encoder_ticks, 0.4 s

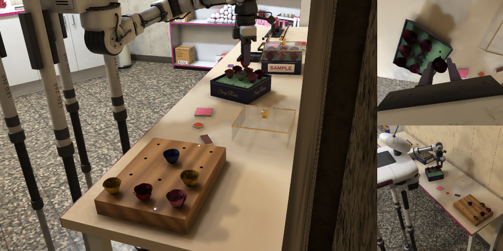R joints -84 98 78 107 79 99 124, 649 236 152, 0 0 -100, 53 -85 0, 32. Torso joints 639. Base. Camera 1050 -928 510, -43 78 -44, 89 46 -6
1090,3158,2939,3264,2949,3170,3455,32,639,0,0,2048

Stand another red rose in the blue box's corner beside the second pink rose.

1090,3150,2950,3267,2958,3163,3455,29,639,0,0,2048
